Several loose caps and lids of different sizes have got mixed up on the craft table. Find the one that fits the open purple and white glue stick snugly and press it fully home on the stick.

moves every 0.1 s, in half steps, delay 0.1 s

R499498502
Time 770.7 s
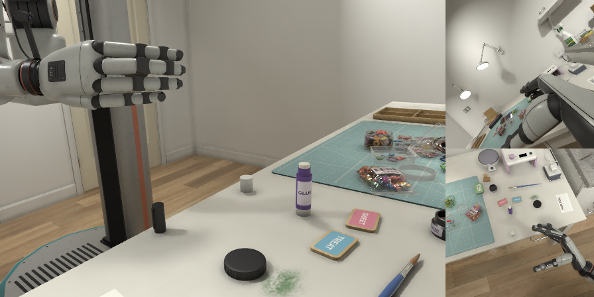C515 R466507408584514553554486417136t521485675i530648677m506649678r482650673l460647646e382415442

Ri499500500m500498500
Ri497500500m500473498r500485502l500497502
Ri494500500m501437479r501441491l502469509
Ri493500499m502424446r502417458l509424494
Rm503447440r503432425l510415454
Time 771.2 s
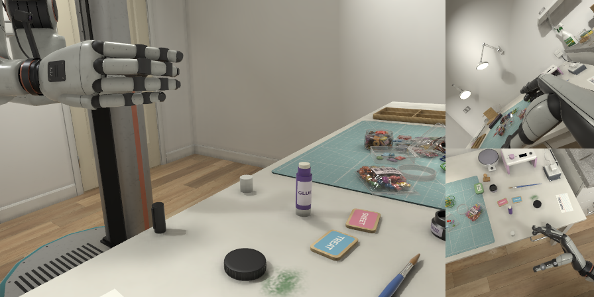C515 R466507408584514553554486417126t521485675i526648677m506614673r482624674l461637651e381415442

Rm502479459r502471436l506448436
Rm501496485r501495468l501487452
Rm500499491r501500493l500502483
Ri500501500r501500497l501502492
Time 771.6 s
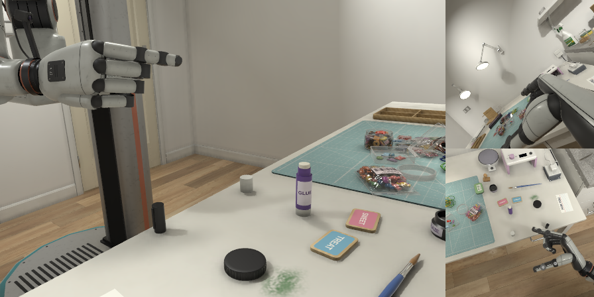C515 R466507408584514553554486417097t521484675i522643678m509562613r485557598l470553598e381414442

R500502500499502502500t500506501i500497500
R502508497498506503500t500511501i500496500
R508518491496510507500t500514501i500492500
R513528487494514513500t500513500i500488500
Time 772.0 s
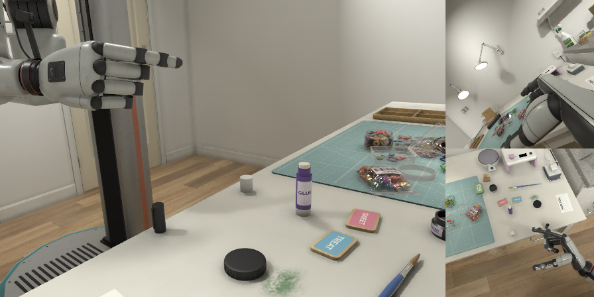C515 R466508408585515551553486416089t522491676i522640678m509561606r486557594l470555585e382414442

R518536483492518519500t500512500i500488500
R523544479490522522500t500512500i500489500
R527552477489524527500t500513500i500488500
R529556478490524529500t500512500i500488500
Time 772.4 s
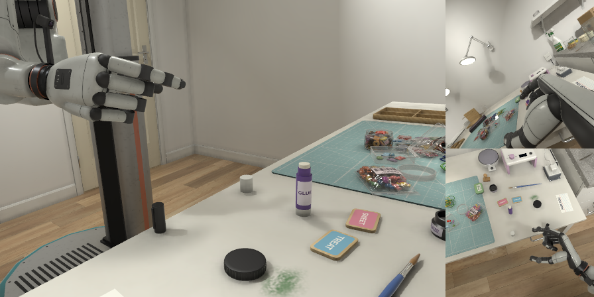C515 R470517403588528539544487411065t522507677i522625678m509561606r486557594l470555585e385414444

R532558481492522531500t500510500i500489500
R537560481493522532500t500510500i500488500
R540564486495520533500t500509500i500495500
R543568493497518534500t500502500i500495500
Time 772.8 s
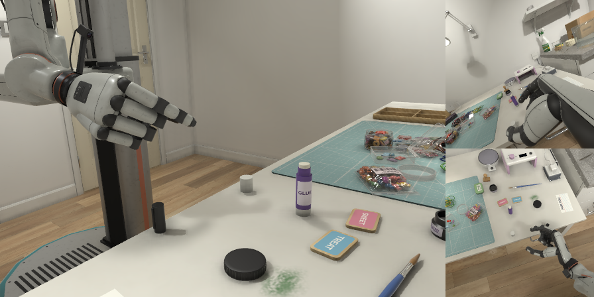C515 R477532397585548524532491406043t522522677i522610678m509561606r486557594l470555585e393413447

R541562496498518532500t500502500
R538552501500514529500t500503499i500495499m500501499
R529540503500510522500t501514498i501485497m500500496r499501497l500501497
R521528502500508514500t500503500i500497500m500500499r499500500l500500499
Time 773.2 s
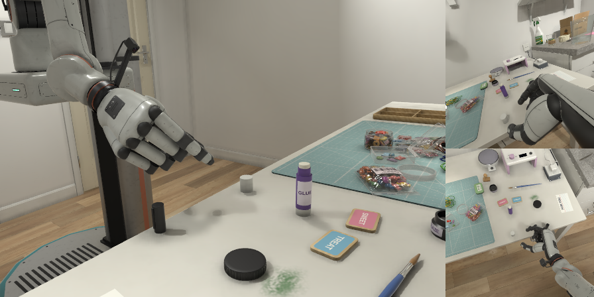C515 R486547395574565516523497403035t522527676i522605678m509561606r486557594l470555585e403416451

R511516502501506510500t499497501i499505501m500500501r500500501l500500501
R505506503
R502500501
Rt500499500
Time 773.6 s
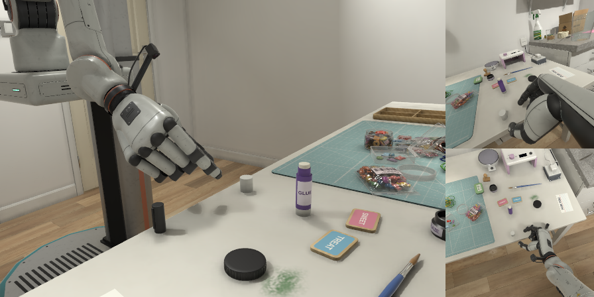C515 R489552395570570514520500402033t521529677i522604678m509562605r486557593l470556585e406417453

hold
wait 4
R496498502
hold
hold
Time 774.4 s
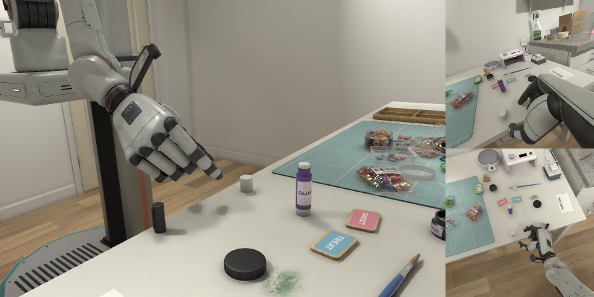C515 R489552395570570514520500402034t521528677i522605678m509562605r486557594l470556585e407417453

R500498500t500501500
R509502501t500505500i499494500
R519506503i499490500
R531512504t500505500i500495500
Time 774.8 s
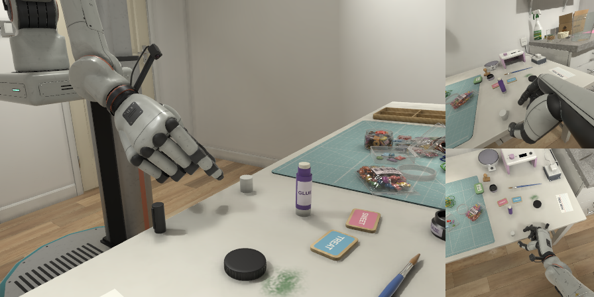C515 R490552395570570514520500402030t521531677i521602678m509562605r486557594l470556585e407417453

R537516503t500504500i500495500
R538520504t500504500
R537520506t501500500i500498500
R533520505t501507499i501492498m500500499r500500499l501500498
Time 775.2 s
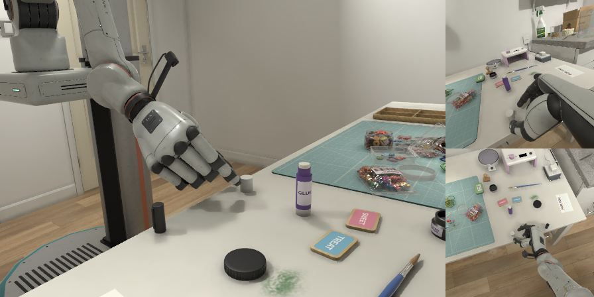C515 R499556396570570514520500402022t521536677i521597678m509562605r486557594l470556585e412422454

R527520506t500502500i500499500m500500501r499500500l501500500
R518514505t500504499i500495499m500501500l500500499
R511508502t500509498i501490498m500500496r500501496l500500497
R504504501t499503500i499497500m500500501r500500501l500500501
